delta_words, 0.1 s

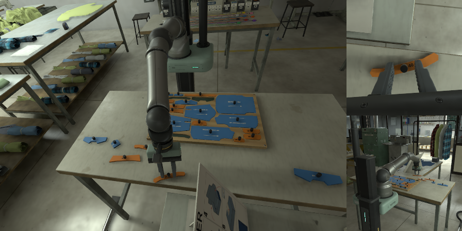R -91 592 296, 1 95 -32, -100 0 -1, 33. Base. Camera 616, -9 71 70, 99 12 0

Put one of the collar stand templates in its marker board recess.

R right 0 close 33 B500500500
